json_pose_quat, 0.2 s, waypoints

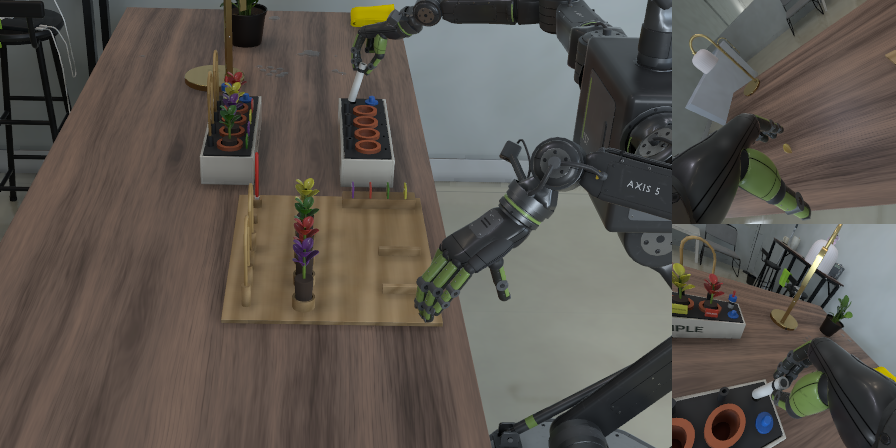R 455 -713 158, 27 0 -96, 74 -64 21, 9, tips 15 34 124, 24 59 125, 6 56 125, -10 43 56, -22 42 51. L 367 421 259, 0 0 -100, -96 -26 0, 96, tips 15 12 123, 21 -106 124, 4 -106 125, -13 -107 122, -28 -104 102. Base. Camera 576 1563 1008, -3 -87 -49, -100 1 3
{"right": {"position": [0.455, -0.713, 0.158], "rotation": [0.056, 0.897, 0.419, 0.125], "gripper": 0.009, "thumb": [0.015, 0.034, 0.124], "index": [0.024, 0.059, 0.125], "middle": [0.006, 0.056, 0.125], "ring": [-0.010, 0.043, 0.056], "little": [-0.022, 0.042, 0.051]}, "left": {"position": [0.367, 0.421, 0.259], "rotation": [0.001, -0.795, 0.607, -0.002], "gripper": 0.096, "thumb": [0.015, 0.012, 0.123], "index": [0.021, -0.106, 0.124], "middle": [0.004, -0.106, 0.125], "ring": [-0.013, -0.107, 0.122], "little": [-0.028, -0.104, 0.102]}, "base": [0.000, 0.000, 0.000]}

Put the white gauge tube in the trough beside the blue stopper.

{"right": {"position": [0.454, -0.713, 0.154], "gripper": 0.000, "thumb": [0.017, 0.045, 0.121], "index": [0.023, 0.052, 0.123], "middle": [0.006, 0.053, 0.124], "little": [-0.021, 0.041, 0.052]}}
